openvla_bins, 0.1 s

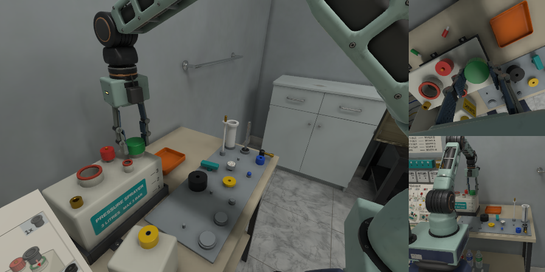R -197 17 559, -3 88 48, 67 -33 66, 52. Base. Camera 1232, 3 -88 -47

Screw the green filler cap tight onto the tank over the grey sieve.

128 128 128 125 166 148 77 128 128 128
